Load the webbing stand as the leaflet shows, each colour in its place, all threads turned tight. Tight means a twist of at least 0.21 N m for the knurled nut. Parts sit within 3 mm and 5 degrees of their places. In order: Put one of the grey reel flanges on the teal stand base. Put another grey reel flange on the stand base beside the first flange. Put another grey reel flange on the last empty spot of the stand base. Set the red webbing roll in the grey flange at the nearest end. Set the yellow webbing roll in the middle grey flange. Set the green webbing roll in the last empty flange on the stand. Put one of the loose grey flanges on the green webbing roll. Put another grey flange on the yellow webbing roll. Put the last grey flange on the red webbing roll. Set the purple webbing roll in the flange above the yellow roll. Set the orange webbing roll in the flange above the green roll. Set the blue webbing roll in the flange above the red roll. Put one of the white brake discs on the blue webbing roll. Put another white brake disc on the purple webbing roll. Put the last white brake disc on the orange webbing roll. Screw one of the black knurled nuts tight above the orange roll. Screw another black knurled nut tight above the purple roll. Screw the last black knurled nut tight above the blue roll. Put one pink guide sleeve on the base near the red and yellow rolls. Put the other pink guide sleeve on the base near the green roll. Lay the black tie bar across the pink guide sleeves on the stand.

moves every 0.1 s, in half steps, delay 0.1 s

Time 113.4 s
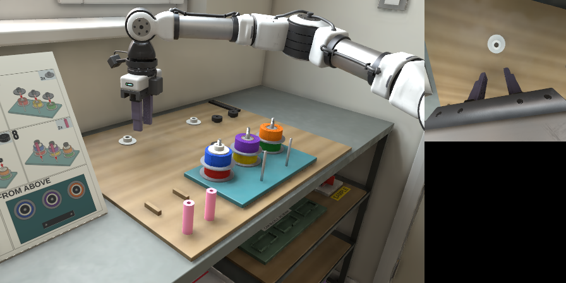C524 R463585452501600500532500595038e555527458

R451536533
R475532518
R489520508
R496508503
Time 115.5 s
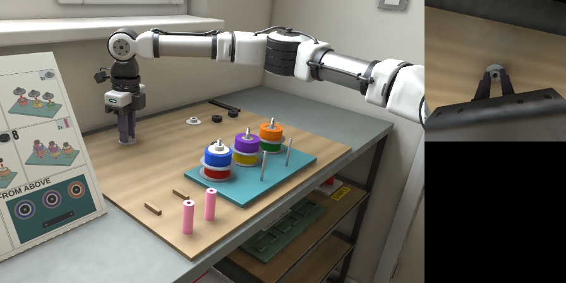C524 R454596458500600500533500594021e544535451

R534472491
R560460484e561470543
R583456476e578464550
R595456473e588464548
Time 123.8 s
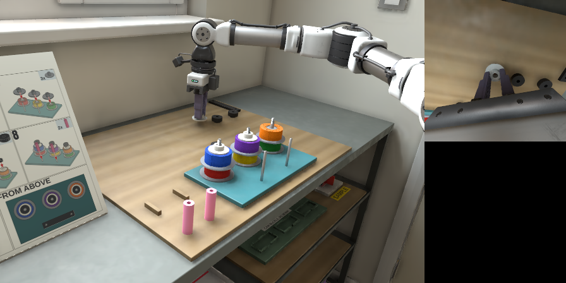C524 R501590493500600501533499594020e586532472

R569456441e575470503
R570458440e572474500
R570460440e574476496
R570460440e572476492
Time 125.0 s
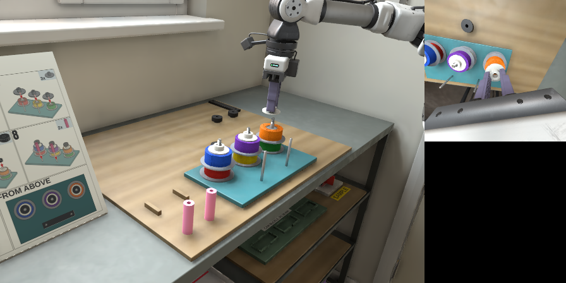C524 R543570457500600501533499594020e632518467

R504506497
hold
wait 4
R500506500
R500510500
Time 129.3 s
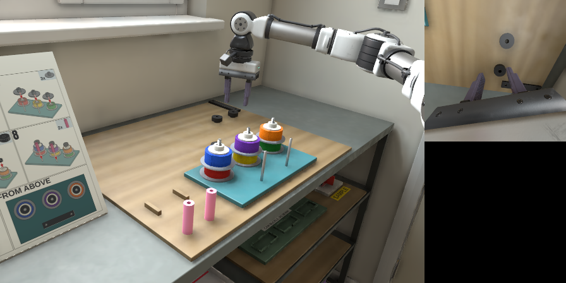C524 R525587514500600499405501532048e606535474

R496522512
R498508504502498501500
hold
hold
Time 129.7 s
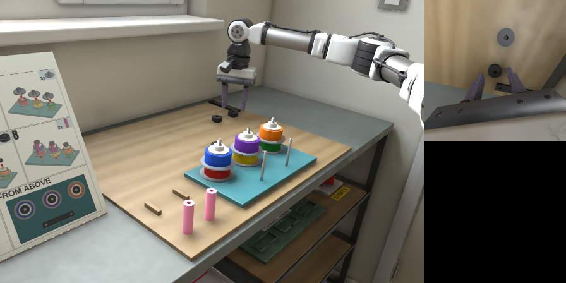C524 R525591516500600500403500525048e604538474

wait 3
R502506501
R502512501
R500522500
R498526499500500500473
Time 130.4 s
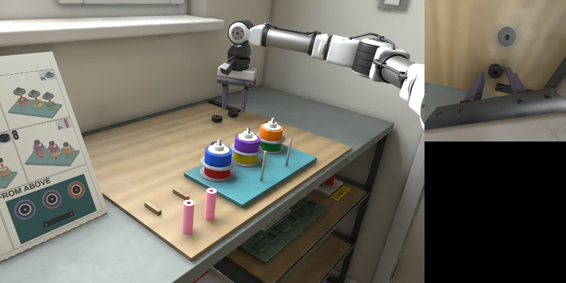C524 R525593516500600500403500526048e604538474

R500520500
R500508500
R500502500
hold
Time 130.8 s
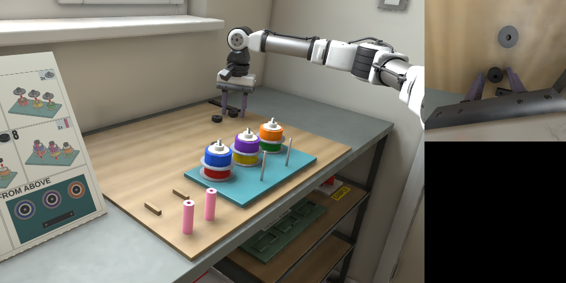C524 R525597516500600500403500526048e604541474

R500500500
hold
hold
hold
R505484487500490500490
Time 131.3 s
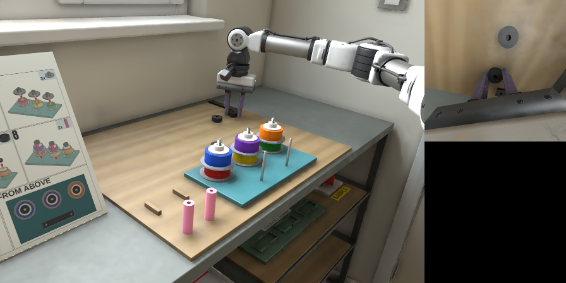C524 R525597516500600500403500526029e604541474

R510468469500474500500
R519456442500450500500
R527452419501432498500e555470495
R529450407498422499500e556470493
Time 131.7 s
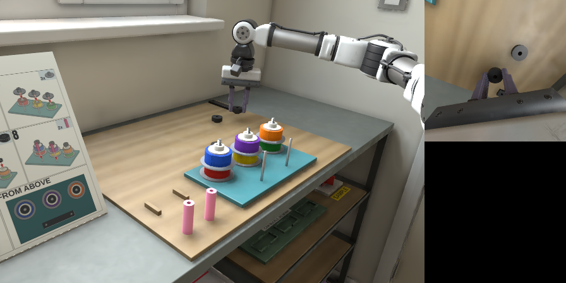C524 R528589507500600501400500499029e610538473

R531450401498418499500e549476492
R531454401498418499500e550482490
R531456401498416499500e539486491
R532456400498416499500e534488491
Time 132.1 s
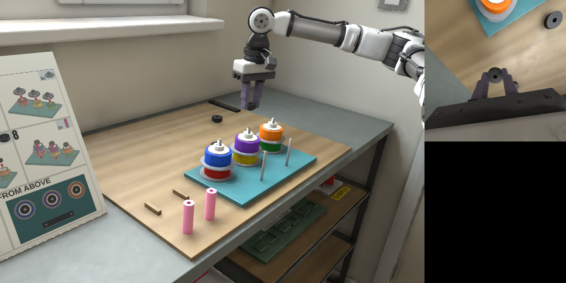C524 R534579486500600501419500441029e621533472

R532460400498416499500e527492492
R532466400498416499500e524496492
R530474405498420499500e521480491
R522490428499438497500e518470491
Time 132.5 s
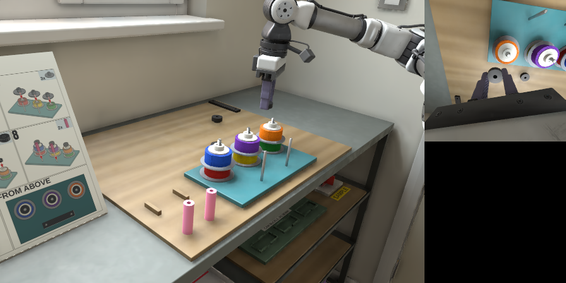C524 R541571464500600501469501405029e629531470

R514506456498462499500e510484494
R507510479496482498500
R501506494498494499500
hold
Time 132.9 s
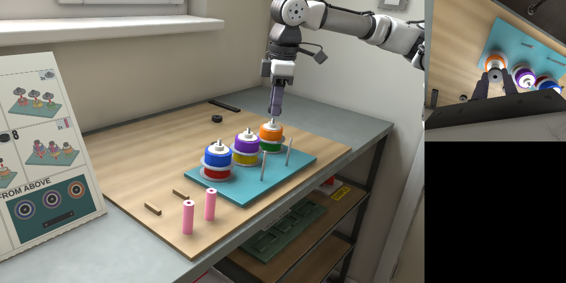C524 R544571456501600500494500400029e631527468

R500502500
hold
hold
hold
R500504500
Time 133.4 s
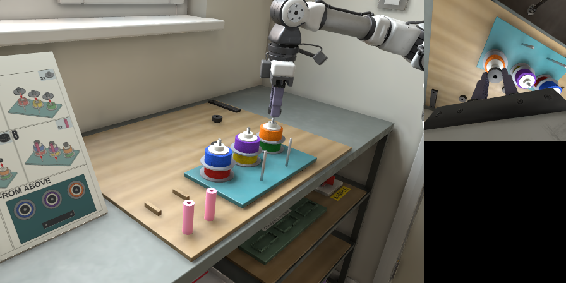C524 R544572456501600500494500400029e631528469

R500508500
R500512500
R500512500
R500512500
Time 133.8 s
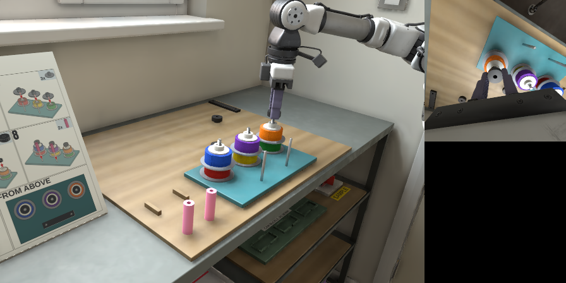C524 R544574456501600500494500400029e631529469

R500512500
hold
R500502500
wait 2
R500502500500546500500e504486497
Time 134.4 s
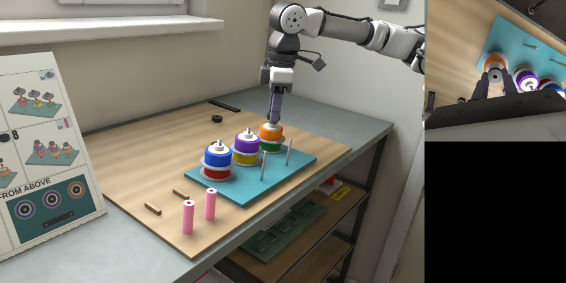C524 R544575456500600500494500400029e631530469

R500502500500590500500
R500502500500606500500e505470494
R500502500500608500500
R500502500500608500500e504470493
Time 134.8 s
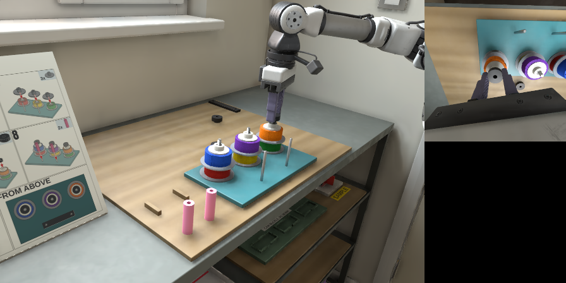C524 R544575456500600500444500417029e632526468

R500502500500606500500
R500502500500606500500e502470492
R500502500500608500500
R500502500501608498500e500466491
